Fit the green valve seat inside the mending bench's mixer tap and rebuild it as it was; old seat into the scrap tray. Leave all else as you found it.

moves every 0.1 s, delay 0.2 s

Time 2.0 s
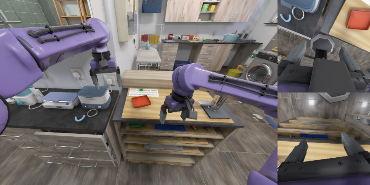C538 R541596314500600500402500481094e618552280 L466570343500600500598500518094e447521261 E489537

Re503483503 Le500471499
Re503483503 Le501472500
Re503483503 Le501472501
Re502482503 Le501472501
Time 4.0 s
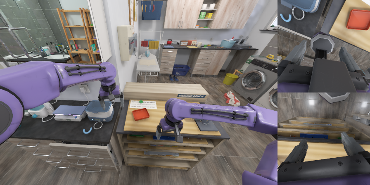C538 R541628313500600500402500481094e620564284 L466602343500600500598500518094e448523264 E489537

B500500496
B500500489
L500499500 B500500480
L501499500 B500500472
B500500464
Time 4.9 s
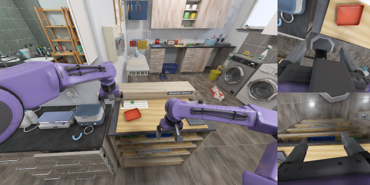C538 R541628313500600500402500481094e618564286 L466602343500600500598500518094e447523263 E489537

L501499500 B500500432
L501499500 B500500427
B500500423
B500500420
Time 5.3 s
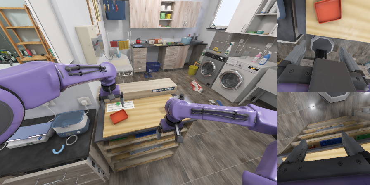C538 R542628313500600500402500481094e620565284 L466602343500600500598500518094e448523264 E489537

B500500416
B500500414
B500500412
B500500411
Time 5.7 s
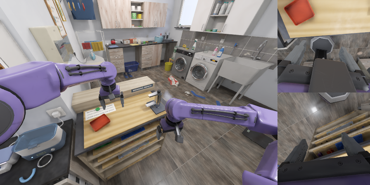C538 R542628313500600500402500481094e620565284 L466602343500600500598500518094e448523264 E489537

B500500410
R500499499 B500500411
B500500412
B500500414
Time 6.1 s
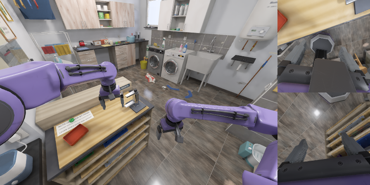C538 R542628313500600500402500481094e618565287 L466602343500600500598500518094e447523262 E489537

B500500417
B500500421
B500500425
B500500429
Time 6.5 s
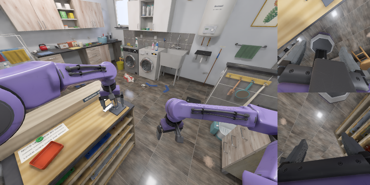C538 R542628313500600500402500481094e620565284 L466601343500600500598500518094e448523264 E489537

B500500434
B500500440
B500500446
R499500500 B500500453
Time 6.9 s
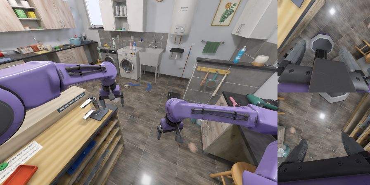C538 R542628313500600500402500481094e620565284 L466601343500600500598500518094e448523264 E489537

B500500460
B500500468
B500500476
L498500500 B500500484
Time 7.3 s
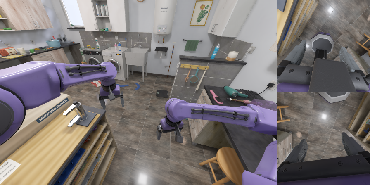C538 R541628313500600500402500481094e620565284 L466601343500600500598500518094e448523264 E489537

R498500501 L498500499 B500500491
B504500502
B513500518
R499500501 B526501537
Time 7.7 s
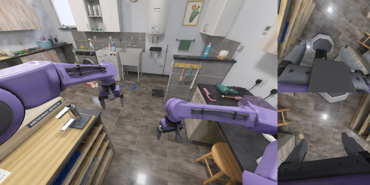C538 R541628313500600500402500481094e619564285 L466601343500600500598500518094e448523264 E489537

L496502504 B537502553
R497501505 B546503564
B550503568
B551503568
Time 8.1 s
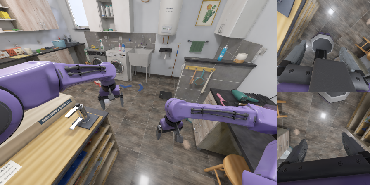C538 R541628313500600500402500481094e619564284 L465601343500600500598500518094e447523264 E489537

L499499498 B547503564
R499499498 B539502555
B528501539
R501499497 L501499497 B515501520
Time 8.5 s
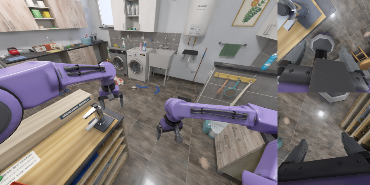C538 R541628313500600500402500481094e621564280 L465602342501600500598500518094e449523262 E489537

L503498496
L505497496
hold
hold
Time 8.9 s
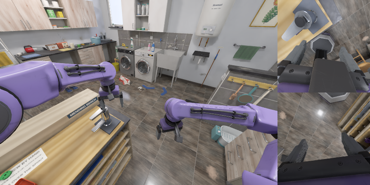C538 R541627313500600500402500481094e619564284 L466602343500600500598500518094e448523264 E489537

hold
hold
hold
hold
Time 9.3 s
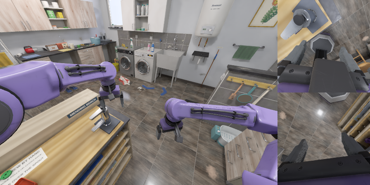C538 R541628313500600500402500481094e620564284 L466602343500600500598500518094e448523264 E489537

E503501
E521506
E552515
E586525
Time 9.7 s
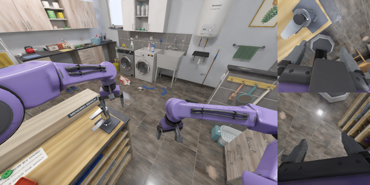C539 R544627312500600500401500485094e622564280 L470601344500600500599500515094e449523266 E491538

E610532
E615534
E599529
E567519
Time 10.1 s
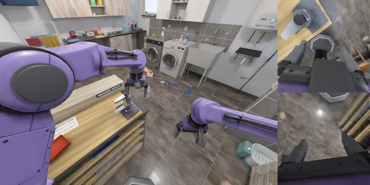C546 R576624288500600500404500527094e633561227 L522598348500600500596500473094e471520286 E516545

hold
hold
hold
hold
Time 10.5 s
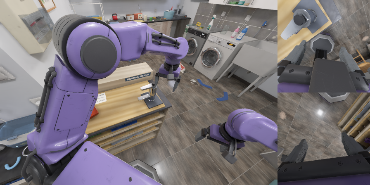C548 R585623275500600500410500543094e631560205 L542597344500600500590500457094e481519291 E526548

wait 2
R497501504498503501484 L498501503500515500460
R493503510496507502500 L496502506500531500460
R486506520492515505500 L494502510500548500460
R480509531489523507500 L492503513500558500486
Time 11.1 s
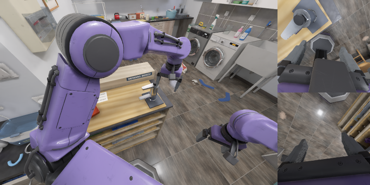C548 R585624276499600499411500546078e631559207 L542597344500600500584500446058e480519293 E526548

R474512540487529510500 L491503515500563500500
R470514546486533513500e484495561 L491502515500565500500
R468514550486535515500e484502556 L491502514500566501500
R467514552487537517500e484510551 L492501513500566501500
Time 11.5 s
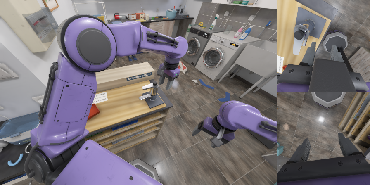C549 R579626284491599489424500564078e627554223 L540598347500600500543500410044e475521300 E526548

R467514553489537519500e485514544 L492501513500567501500
R466513554491537520500e488520536 L492502514500566500500
R466513555493537521500e490523530 L492502514499566500500
R466512557495537521500e491526526 L492502514500566500500
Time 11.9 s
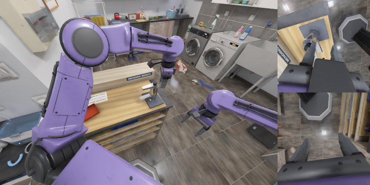C549 R569631300468593483454500589078e622558239 L538598352500600500473500404044e469526308 E526548

R467512558497537521500e492528522 L492502514500566500500
R467512559499538522500 L492503513500567500500
R467512559502538522500 L491503513500567500500
R468512559504538522500 L492504513500567500500
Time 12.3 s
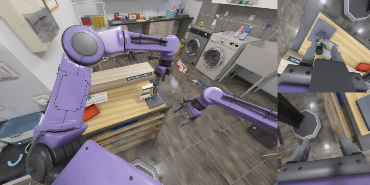C549 R559635318443582495491500600078e619566247 L535599356500600500417500445044e463532315 E526548

R469511560506537522500 L492505513500566500500
R469510559508537521500 L493506512499566500500
R469510559510538520500e491533511 L493507511499566500500e489524516
R469510558511537519500 L494507509499566500500e490524515
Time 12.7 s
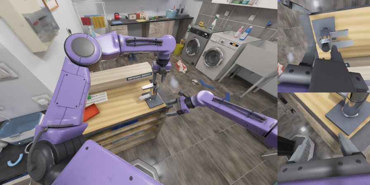C549 R548638336429567523530500595078e617574251 L533600360500600500401500513044e460538320 E526548

R470509553512533516500 L495507508500563500500e490524514
R471508547511528513500 L496507506500557500500
R477507535508519508500 L498505504500540500500
R482505524 L498503502500523500500
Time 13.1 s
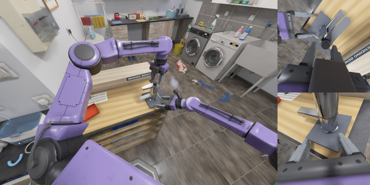C549 R537642355434547558566500575078e612584256 L531603363500600500439500579044e457545325 E526548

R490502514
hold
hold
hold
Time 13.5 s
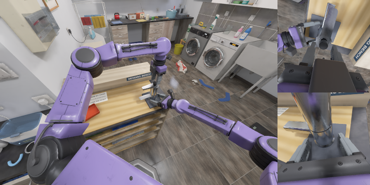C549 R533643361437543565572500569078e607588259 L530604364500600500456500590044e456547325 E526548

hold
R500501500
R500504500
R500508500
R500512499
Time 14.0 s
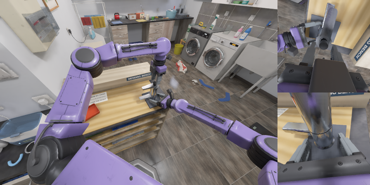C549 R533644362438542566573500569078e607588259 L530604364500600500456500590044e456547326 E526548

R500514499
R500515500
R500516500
hold
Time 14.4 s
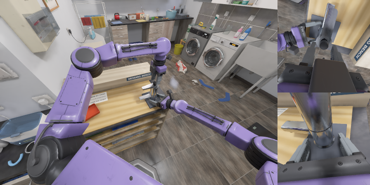C548 R533645363437541566573500569078e607591260 L530603364500600500456499590044e456547327 E526548

hold
L501502504
hold
hold
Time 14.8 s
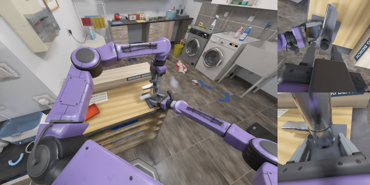C548 R533645363437539567573500569078e607593260 L530603364500600500456499590044e456547327 E526548

L501502504499506500500
R501518500 L502503505499512500500
L502504505499518500500
L502506505500520500500
L501508504500519500500
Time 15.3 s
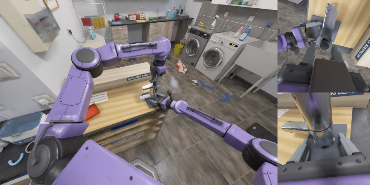C548 R533645363437539567573500569078e607594260 L531604365500600500462500592044e457548327 E526548

L501512504499516500500
L501514504499511499500
R500517500 L501515504
L501512504
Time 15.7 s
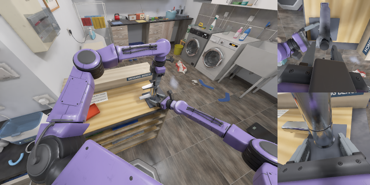C548 R533645363437539567573500569078e607594260 L531606365500600500481500598044e456551328 E526548

hold
hold
hold
hold
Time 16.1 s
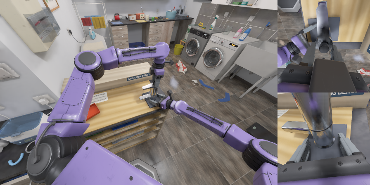C548 R533645363437539567573500569078e607594260 L531609365501600500484500599044e456552329 E526548

hold
R501517500
L501503505
L501504506
L502504506
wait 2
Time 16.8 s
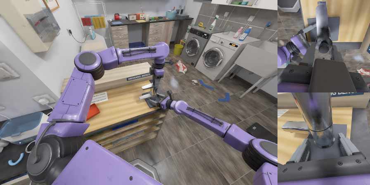C548 R533645363437539567573500569078e607594260 L531609366501600500484500599044e456552329 E526548

hold
L500501502
L499501501
L499501501
hold
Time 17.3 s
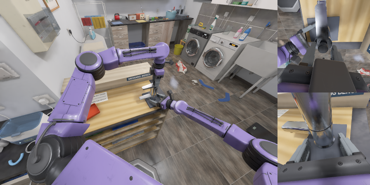C548 R533645363437539567573500569078e607594260 L531609366501600500484500599044e456552329 E526548

hold
hold
L501502503500500501470
hold
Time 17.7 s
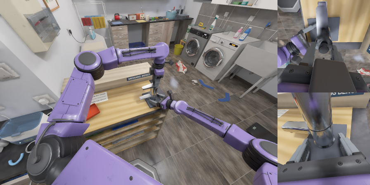C548 R533645363437539567573500569078e607594260 L531609365501600500484500599044e456552329 E526548

hold
hold
L501502503499499500500
L501502503500493500500
L501502503500484500500
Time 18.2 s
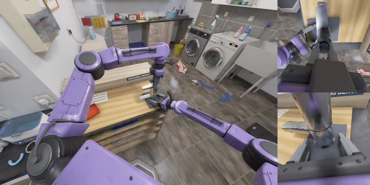C548 R533645363437539567573500569078e607594260 L531609365500600500484500599025e456552328 E526548

L501502503500465500500
L500502503500447500500e503488495
L500502503500432500500
L500502503500426501500
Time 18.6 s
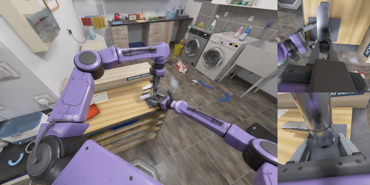C548 R533645363437539567573500569078e607594260 L531609365500600500464500593025e457549328 E526548

L500502503500424501500
L500502503500423501500e510481490
L500501503500423501500
L500501503500422501500
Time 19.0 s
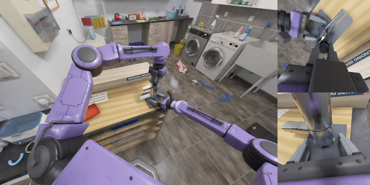C548 R533645363437539567573500569078e607593260 L531609365500600500409500541025e459543325 E526548

L500501503500422501500
L500501503500422501500
L500501503500423501500e515484486
L500501503500423501500
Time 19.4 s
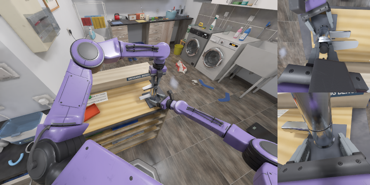C548 R533645363437539567573500569078e607594259 L531609365500600500413500450025e462538321 E526548

L500501503500423501500
L500501503500422501500
L500501503500422501500
L500501503500422501500
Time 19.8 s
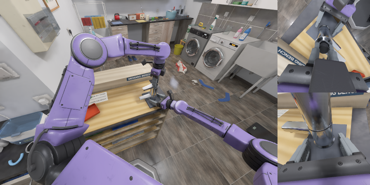C548 R533645363437539567573500569078e607593259 L531609365500600500468500405025e467533316 E526548

L500501503500423500500
L500501503500423500500e519492484
L500501504500423500500
L500501504500423501500
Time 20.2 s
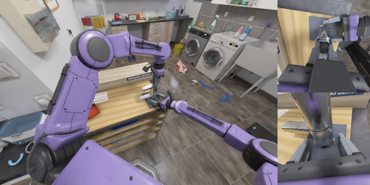C548 R533645363437539567573500569078e607593259 L531609365500600500549500413025e473529310 E526548

L501501504500423501500
L501501503500422501500
L501500503500422500500
L500500503501422500500
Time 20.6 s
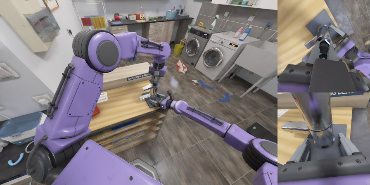C548 R533645363437539567573500569078e607593260 L531609365500600500597500477025e480528305 E526548

L500500503501423500500
L500499504501423501500e512500491
L500499504500423500500e505500496
L500498504500425500500e502500498
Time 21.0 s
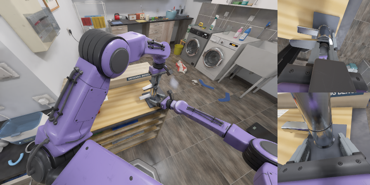C548 R533645363437539567573500569078e607593259 L531609365500600500582500557025e486527300 E526548

L500498504500435500500e504500496
L500498503501449500500e506499494
L500498503501468501500
hold
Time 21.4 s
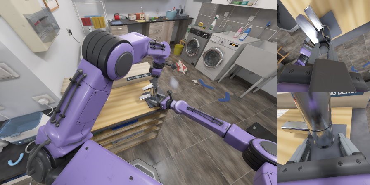C548 R533645363437539567573500569078e607593259 L531609365500600499519501598025e487528300 E526548

hold
L500498503500498500500
hold
hold
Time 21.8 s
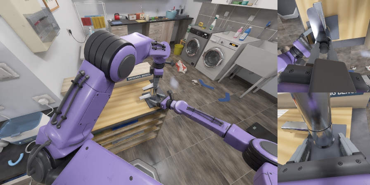C548 R533645363437539567573500569078e607593259 L531609365500600500499500600025e488528299 E526548

L500501502500500500500
hold
hold
hold
L500502503
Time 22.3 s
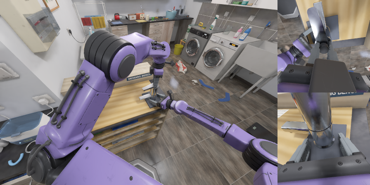C548 R533645363437539567573500569078e607593259 L531609365500600500498500600025e488528299 E526548

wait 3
L500501503500502500510
L501500503500512501500
L501499503500526501500
L501500503499545501500
